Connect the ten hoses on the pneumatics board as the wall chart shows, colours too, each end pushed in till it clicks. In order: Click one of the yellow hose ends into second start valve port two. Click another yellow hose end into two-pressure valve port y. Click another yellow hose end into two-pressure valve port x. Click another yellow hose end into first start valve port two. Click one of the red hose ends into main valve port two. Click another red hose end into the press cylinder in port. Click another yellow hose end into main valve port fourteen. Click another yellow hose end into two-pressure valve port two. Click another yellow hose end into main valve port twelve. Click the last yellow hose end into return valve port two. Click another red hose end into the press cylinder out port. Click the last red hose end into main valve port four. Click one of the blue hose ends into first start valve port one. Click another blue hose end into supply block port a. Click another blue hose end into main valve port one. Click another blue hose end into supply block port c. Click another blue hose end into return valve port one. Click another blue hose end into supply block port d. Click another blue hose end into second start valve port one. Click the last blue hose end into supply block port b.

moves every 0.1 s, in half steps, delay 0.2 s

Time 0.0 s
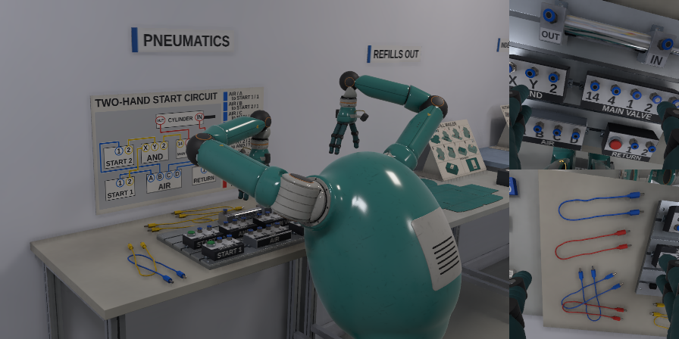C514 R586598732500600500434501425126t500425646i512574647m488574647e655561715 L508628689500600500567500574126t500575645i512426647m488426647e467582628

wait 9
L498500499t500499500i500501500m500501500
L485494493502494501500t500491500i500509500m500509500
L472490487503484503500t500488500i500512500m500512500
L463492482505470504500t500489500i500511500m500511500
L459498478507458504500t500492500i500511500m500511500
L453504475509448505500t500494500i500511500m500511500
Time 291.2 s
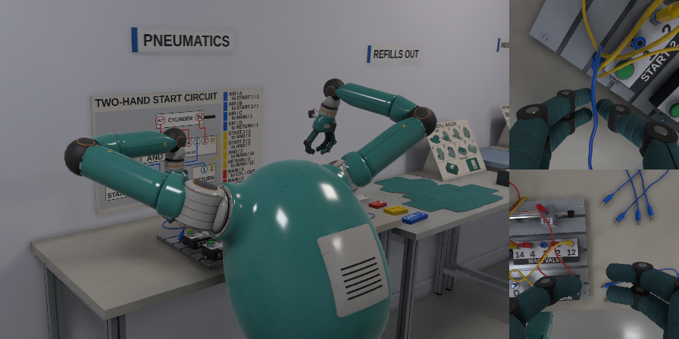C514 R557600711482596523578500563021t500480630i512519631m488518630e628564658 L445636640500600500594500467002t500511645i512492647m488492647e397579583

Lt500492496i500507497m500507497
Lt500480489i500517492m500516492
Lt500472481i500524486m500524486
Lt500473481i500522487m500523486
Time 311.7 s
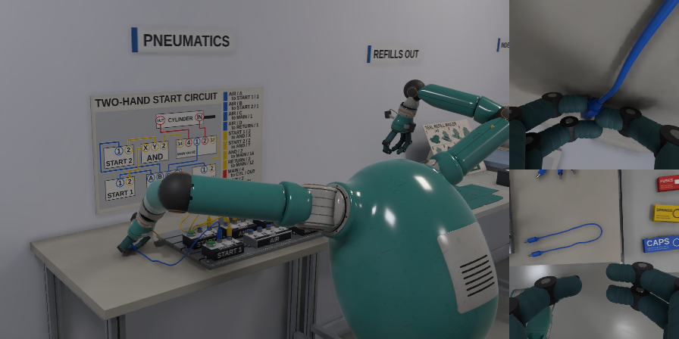C514 R625600718482596523578500563021t500480630i512519631m488518630e696564665 L411661642457576548443518420000t500509628i512487630m488501626e460590548

L500500500
L499494502
L499484502
L499472502t500486491i500519490m500505497e504486495
L500462500t500490494i500516492m500503498e505480494
L500452500t500493496i500513494m500500501
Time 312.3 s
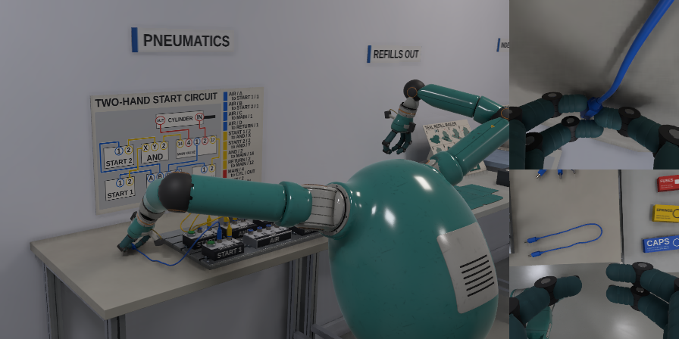C514 R625600718482596523578500563021t500480630i512519631m488518630e696564665 L411659642457577548443518420000t500509628i512486631m488501626e460590548

L505436497493504505500t500493496
L519418490483512514500m500500499
L534410485472520521500
L546410484464526527500t500492495i500514493m500502498
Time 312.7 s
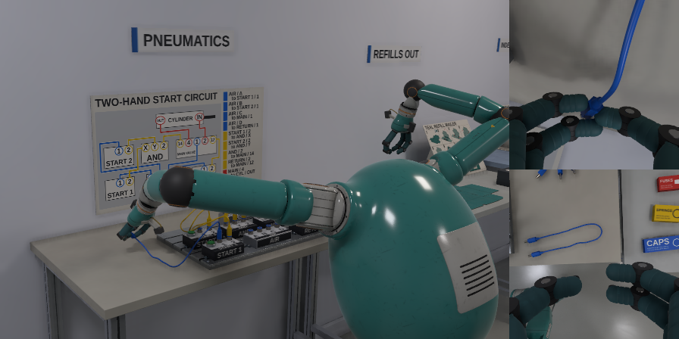C514 R625600718482596523578500563021t500480630i512519631m488518630e696564665 L411649642457577547441516421000t500509629i512487631m488501628e462586546

L555414484457530529500t500490494i500515492m500503498
L567418486451530529500t500488492i500517491m500505497
L579424488450530528500t500486490i500518489m500506496
L588432489447532526500t500484489i500519488m500507495e501470533
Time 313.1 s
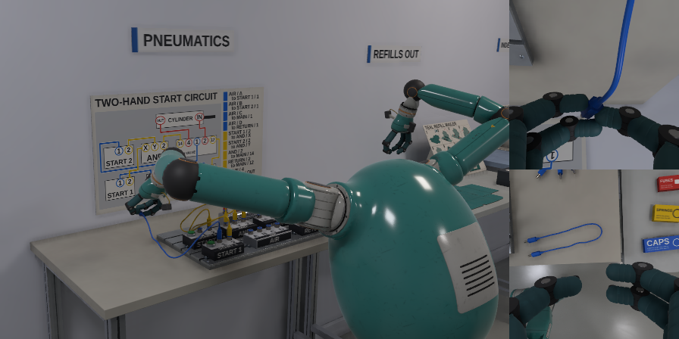C514 R625600718482596523578500563021t500480630i512519631m488518630e696564665 L421630638449578536428484433000t500509629i512487631m488500627e464581543

L594442491445532524500t500483487i500521486m500508493e501466545
L602452495445532521500e500466558
L605466497443530517500t500483487i500522486m500509493e501464572
L609474498441530513500e507460587
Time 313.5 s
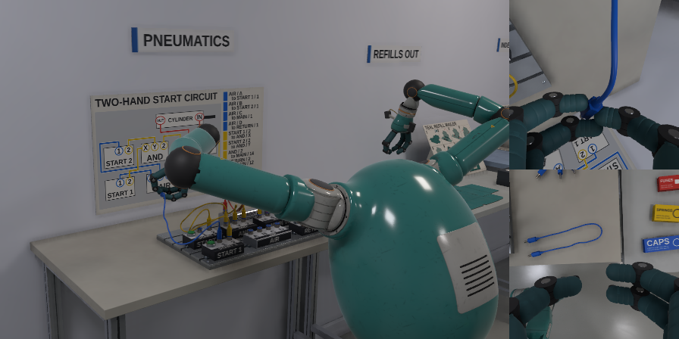C514 R625600718482596523578500563021t500480630i512519631m488518630e696564665 L439615634439577520423449463000t500509629i512487631m488501627e464575549

L612484501441530510500e519448595
L614496505441528510500e535430601
L613508509440528509500e553422611
L609520511441526505500e566428614
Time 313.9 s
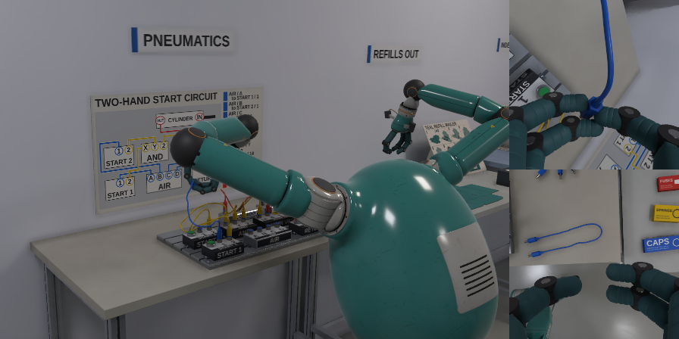C514 R625600718482596523578500563021t500480630i512519631m488518630e696564665 L459609633434575505425434500000t500509629i512487631m488502627e466566565

L600538515439524501500e573446620
L588554520440522499500e576468623
L567568523446520496500t500484489i500521487m500507494e574490613
L543572524453518494500m500508494e560512596
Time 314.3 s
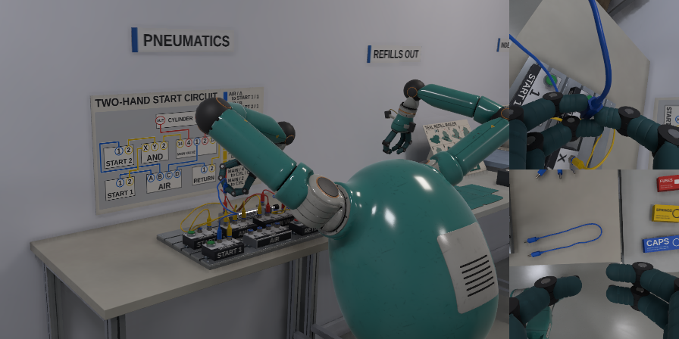C514 R625600718482596523578500563021t500480630i512519631m488518630e696564665 L485613635428567485435441549000t500509629i512487631m488502627e480551590

L523570522464514496500t500483488i500522486e546520576
L504562520484506497500t500484489e528520550
L497542513494502498500
L498518506t500483488m500508493
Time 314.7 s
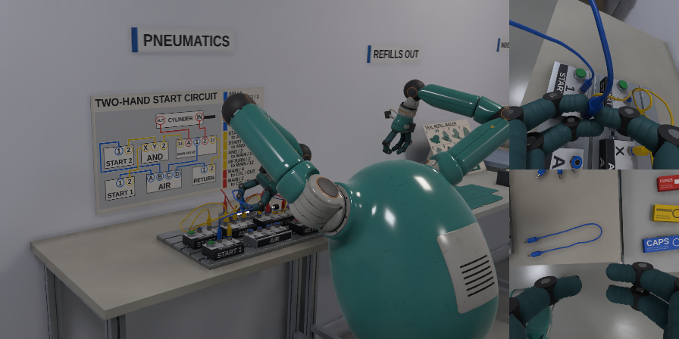C514 R625600718482596523578500563021t500480630i512519631m488518630e695564665 L495627639426561471443465574000t500509629i512487631m488502628e494552611

Lt500484489m500508494
L500500500t500487492i500519489m500505496
Lt500491495i500516491m500502498
Lt500492496i500515492m500501499
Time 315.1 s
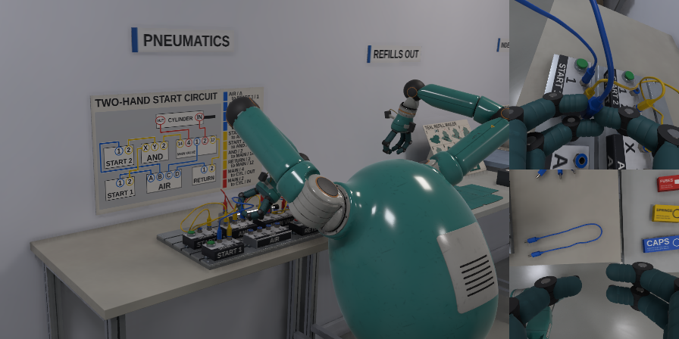C514 R625600718482596523578500563021t500480630i512519631m488518630e696564665 L495633641426560470443467576000t500509629i512487631m488502628e495554615

L506502508502500501500
L516506524502498507500
L523512535501498508500
L526518538499498507500
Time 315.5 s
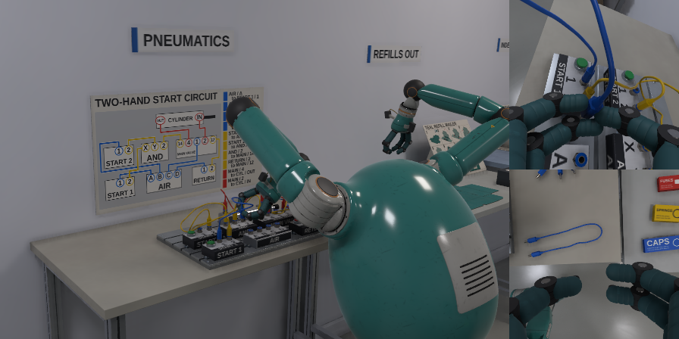C514 R625600718482596523578500563021t500480630i512519631m488518630e696564665 L495633641426560471443467575000t500509630i512487631m488501628e495555616

L521522531500498506500
L513522519
L507520511
L502518504
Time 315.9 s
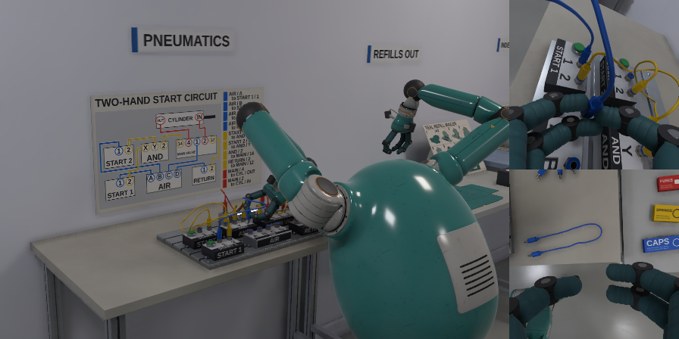C514 R625600718482596523578500563021t500480630i512519631m488518630e696564665 L500636648423557470444464574000t500509630i512487632m488501628e502559624

L500518500
L500514500
L500512500
L500512500
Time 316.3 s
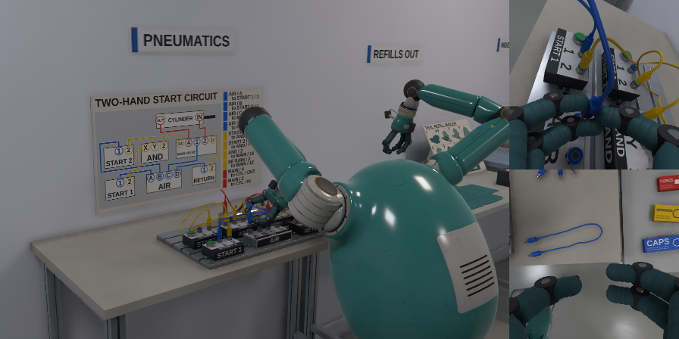C514 R625600718482596523578500563021t500480630i512519631m488518630e696564665 L501640650423556469444463574000t500509630i512487632m488501628e503562627

L500512500
L500514500t500491495i500516491m500502498
L500514500t500489494i500517490m500504497
Lt500487492i500518488m500505495
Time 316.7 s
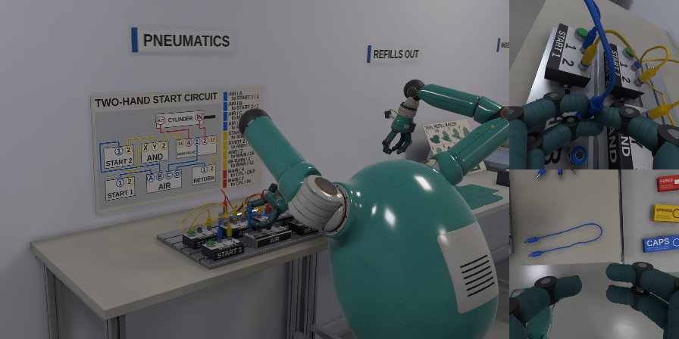C514 R625600718482596523578500563021t500480630i512519631m488518630e696564665 L501643650423556470444463574000t500509630i512487631m488501628e503564628

Lt500485490i500520487m500507494
Lt500484489i500521486m500508493
Lt500482487i500523484m500509492
Li500523485
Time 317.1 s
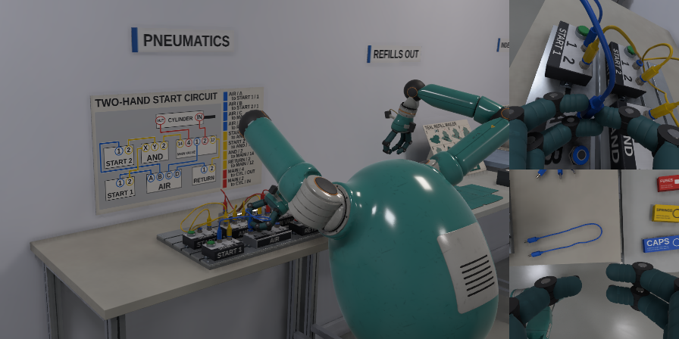C514 R625600718482596523578500563021t500480630i512519631m488518630e696564665 L501644650423556470444463574000t500509630i512487631m488501628e503565628

L500508500
L502512501t500482488
L502518501
L500522500
L500526500t500481485i500520489
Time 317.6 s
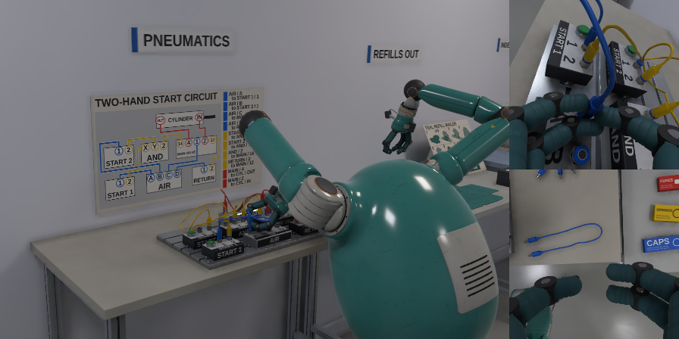C514 R625600718482596523578500563021t500480630i512519631m488518630e696564665 L501645650423556470444463574000t500509630i512487631m488502628e503565628

L499520502
hold
L500518500
hold
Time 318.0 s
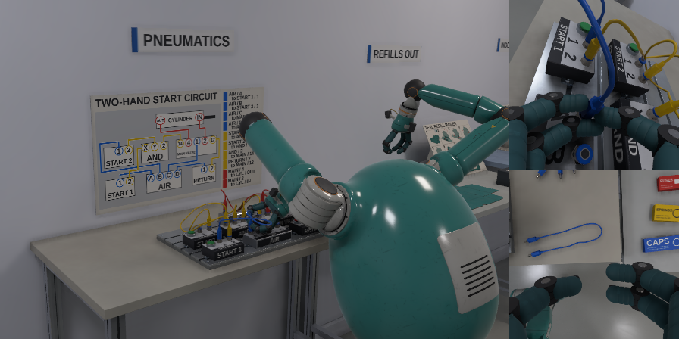C514 R625600718482596523578500563021t500480630i512519631m488518630e696564665 L501646650423555470444463574000t500509629i512487631m488502628e504566629

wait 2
L500508500
L500498500
L500498500
L500498500
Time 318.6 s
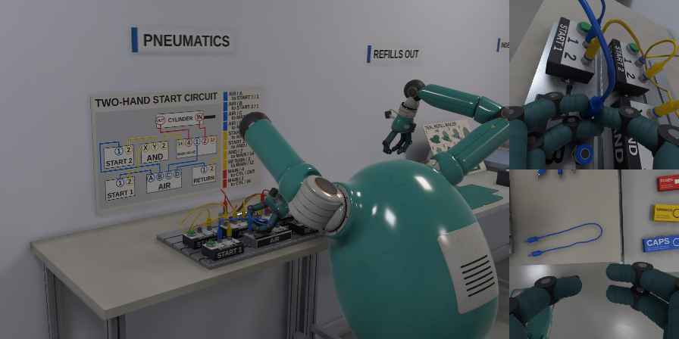C514 R625600718482596523578500563021t500480630i512519631m488518630e696564665 L501646650423556470444463574000t500509629i512487631m488502628e503566629

Lt500484488i500519490m500506494
Lt500488491i500516492m500504496
R498502499 Lt500492495i500511495m500502498
R491508498501492498500 Lt500497498i500504498m500501499
R484516494500482497500 L500498500t500501500i500499500m500499500
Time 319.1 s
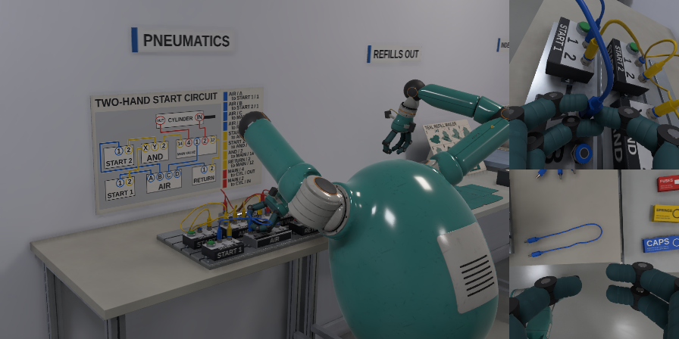C514 R625600718482596523578500563021t500480630i512519631m488518630e696564665 L501646650423556470444463574000t500508630i512487632m488502628e503566629

R480518493501470496500 L503494503t500502500i500498500m500498500
R480516493501458496500 L509490505t500503500i500497500m500497500e511486499
R480518493502450494500 L526480512501502498500t500504500i500497500m500496500e539470504
R481520494502446494500 L547468519t500510499i500492499m500483501e554466507
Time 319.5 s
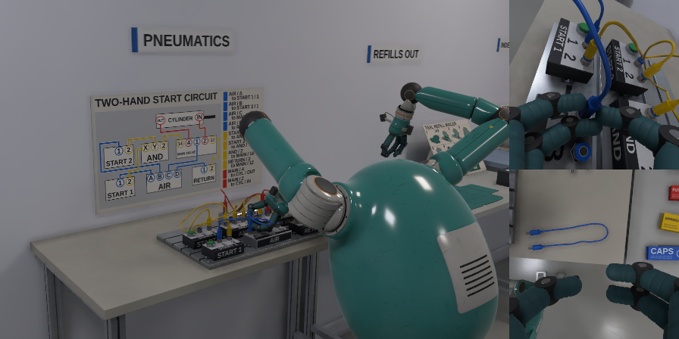C514 R621603717481596520566497575021t500480630i512519631m488518630e695565668 L502645650423556470444463574001t500510630i512484632m488500628e504565629

R481520494501448496500 L563456525t500508500i500496499m500484502e555474510
R481518494503450497500 L563448522t500505500i500500499m500487502
R483514496504454498500 L543428499
R485514495504460498500 L514414468
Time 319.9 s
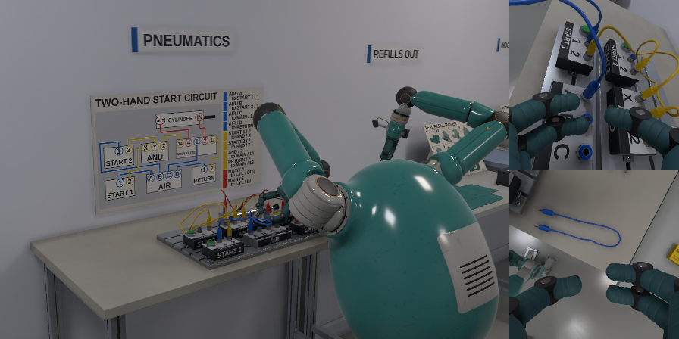C514 R617607715478597513532495595021t500480630i512519631m488518630e694568673 L513637654423557471444463574020t500519630i512479631m488486630e513560630

R484512494503462500500 L487408447
R484514494503462500500 L467418440m500499500
R484514497503462500500 L450430436500498500500
R487514497503462500500 L438442434
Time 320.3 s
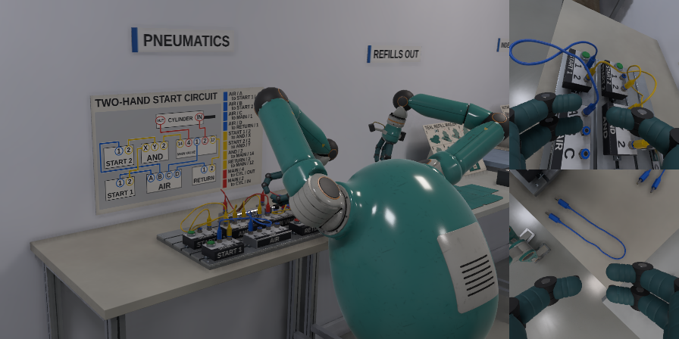C514 R614609714476597509505492600021t500480630i512519631m488518630e693570677 L515621649423557471444463574021t500520630i512481631m488482630e514548622

R485514495503462500500 L427452432e443468409
R485514495504462501500 L421462435
R485512495506462502500 L416470439
R485512495504462501500 L412478440e428514409
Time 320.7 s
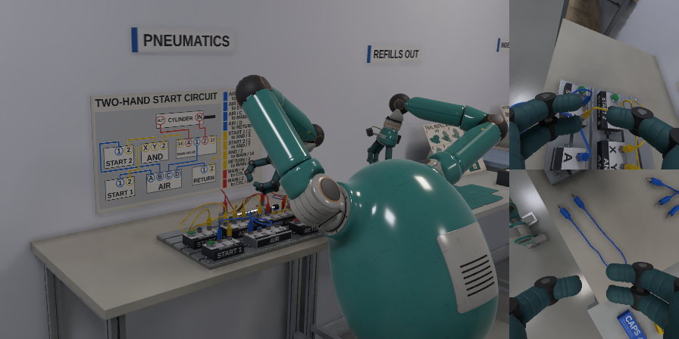C514 R610613713474596503472490596021t500480630i512519631m488518630e692571680 L500607633423557471444463574021t500520630i512481631m488482630e501539604

R485514495503462503500 L406486444
R485514495505462504500 L404492447
R485514495505462504500 L404498452
R485514495505462504500 L402504458
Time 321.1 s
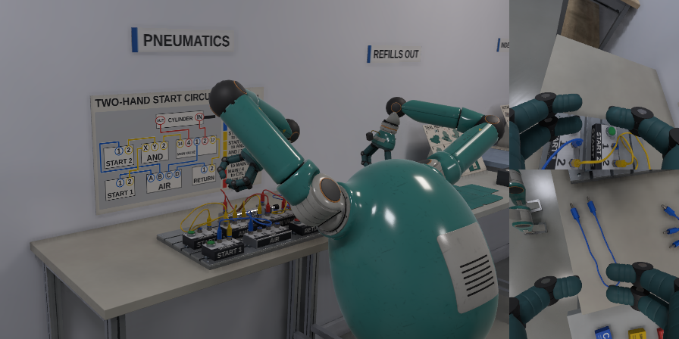C514 R607616712472596498447486583021t500480630i512519631m488518630e691572683 L480602620424557471444463574021t500520630i512481631m488482630e486541583

R487514497505462504500 L401512471e466538432
R487516497506460505500 L406518483e469540450
R484516494508456506500 L429518500
R481518494509450508500 L457516511
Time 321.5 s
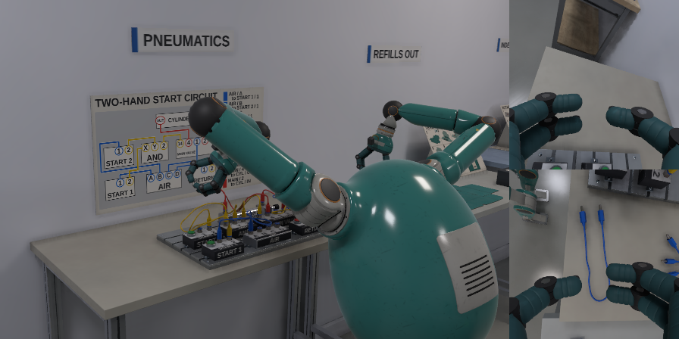C514 R604618711470595494428482567021t500480630i512519631m488518630e689574685 L461603613424557470443463574021t500520630i512481631m488482630e476550565

R481522494508444509500 L479510509
R478522495508442512500
R477522493510440513500
R477524493511438515500 L502500501
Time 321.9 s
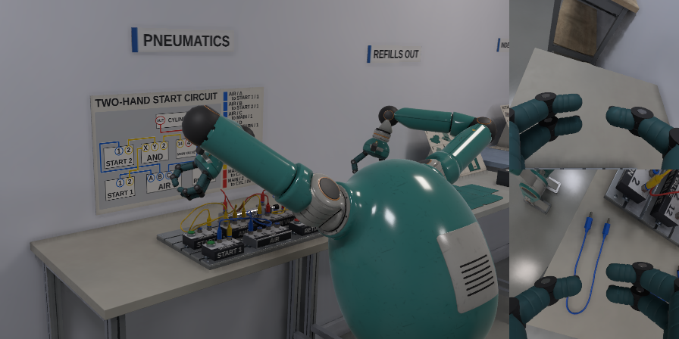C514 R600623710468594487408473529021t500480630i512519631m488518630e687575688 L450607614423557470444463574021t500520630i512481631m488482630e472554562

R477524493513438516500
R477524493513438519500
R477524493513440519500
R478524492512440520500
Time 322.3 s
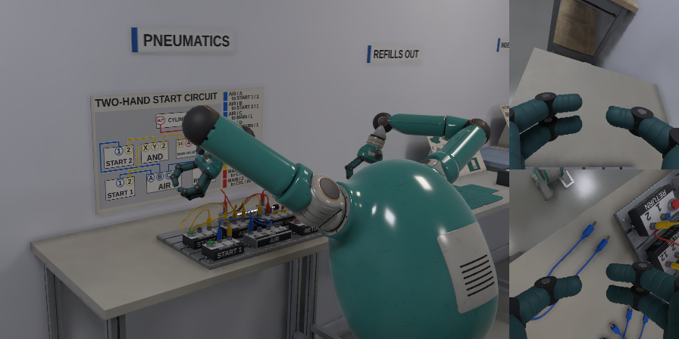C514 R595628708465591479409462483021t500480630i512519631m488518630e684577693 L450607614423557470444463574021t500520630i512481631m488482630e472554562

R477522493513440522500
R477524493515442523500
R477524493513442524500
R477524493513442524500
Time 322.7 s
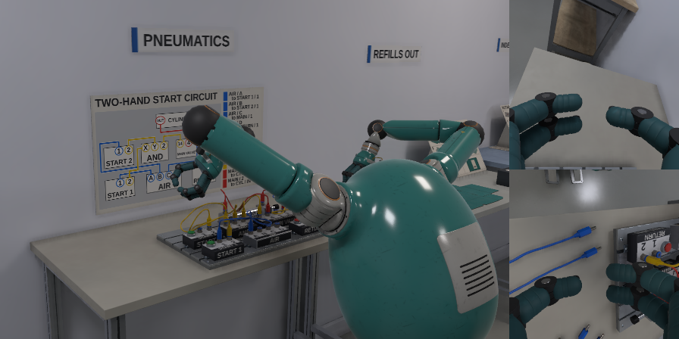C514 R590632707463589472429453447021t500480630i512519631m488518630e681579697 L450607614423557470444463574021t500520630i512481631m488482630e472554563

R478524495515442526500
R480526493515442529500
R478526492517444530500
R480524493517446530500e483510514
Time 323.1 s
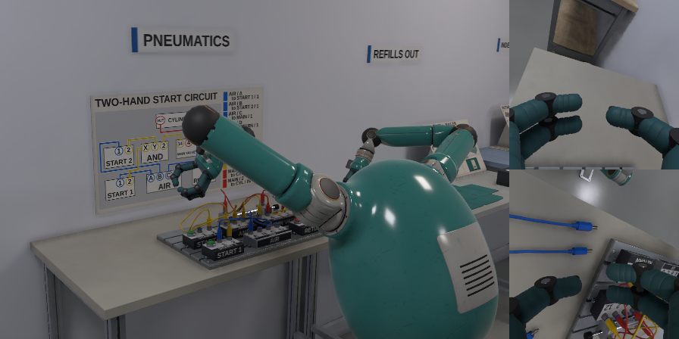C514 R584638705461584463474451417021t500480630i512519631m488518630e678583701 L450607614423557470444463574021t500520630i512481631m488482630e472554563

R480524493515446531500
R481524494514450530500
R483524496514456527500
R484522497513462524500
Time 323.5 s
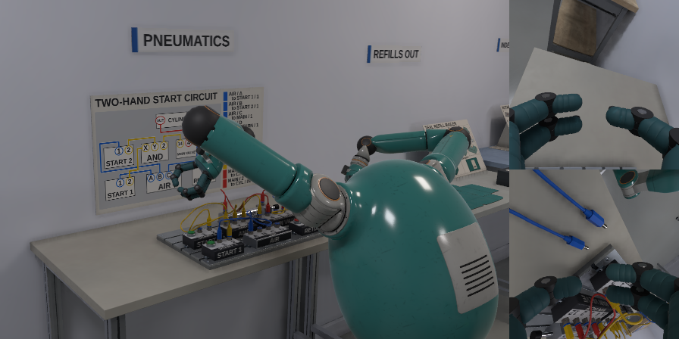C514 R580644703459580456520461410021t500480630i512519631m488518630e674586704 L450607614423557470444463574021t500520630i512481631m488482630e472554563

R484526494509474518500
R485530495505486510500
R493520496502494504500
hold
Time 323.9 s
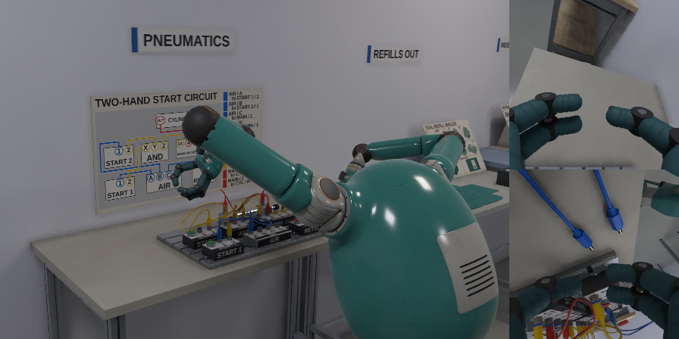C514 R576649702458577451547472416021t500480630i512519631m488518630e671590707 L450606614423557470444463574021t500520630i512481631m488482630e472554562

hold
R501524498501498498500
R503548497501494498500
R503548497
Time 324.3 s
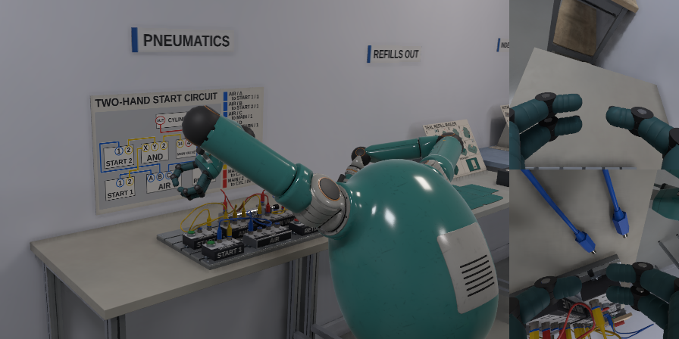C514 R576651702458577451549473417021t500480630i512519631m488518630e670591708 L450606614423557470444463574021t500520630i512481631m488482630e472554562

R501534498
R500522500
R500516500
hold
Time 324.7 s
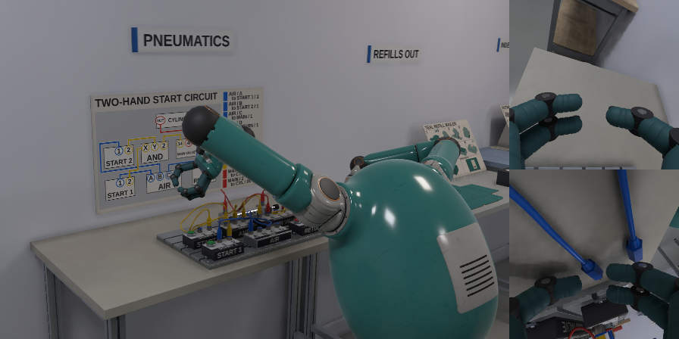C514 R576660701460577450551473418021t500480630i512519631m488518630e668595709 L450607614423557470444463574021t500520630i512481631m488482630e472554562

hold
Rt500503500i500496500m500496500
Rt500504500i500495500m500495500
R503506500i500495500m500495500
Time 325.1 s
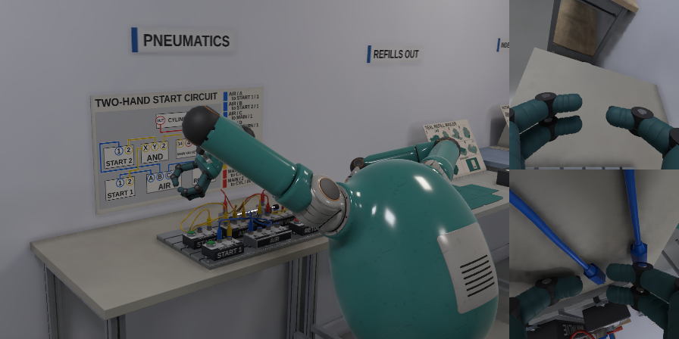C514 R576661702459577451551474418020t500481629i512519631m488518630e668596710 L450607614423557470444463574021t500520630i512481631m488482630e472554562

Rt500504500i500495500m500495500
Ri500495500m500495500
Rt500503500i500495500m500495500
Rt500504500i500498500m500495500
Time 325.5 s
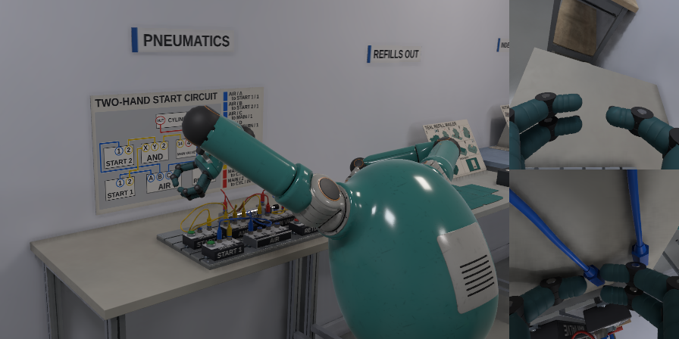C514 R576661702459577451551474418010t500485629i512513631m488512631e668596710 L450607614423557470444463574021t500520630i512481631m488482630e472554563

Rt500499500i500500499m500495500
Rt500500499i500499500m500500499
Rt500507495i500493496m500496497
Rt500514491i500488493m500490493
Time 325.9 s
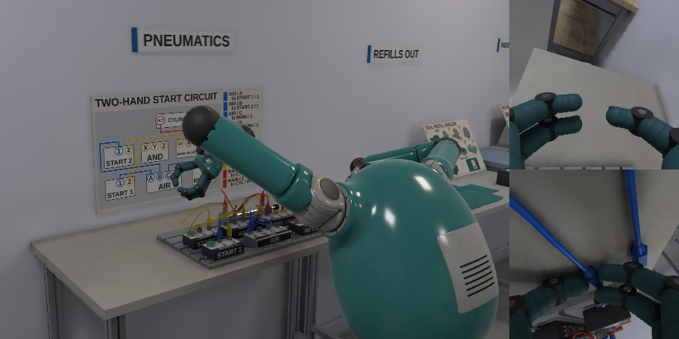C514 R576661702460577451551474418005t500487630i512511631m488508630e668596710 L450607614423557470444463574021t500520630i512481631m488482630e472554562

Rt500518488i500483490m500486492
Rm500491495
Rt500517489i500480489m500493497
hold
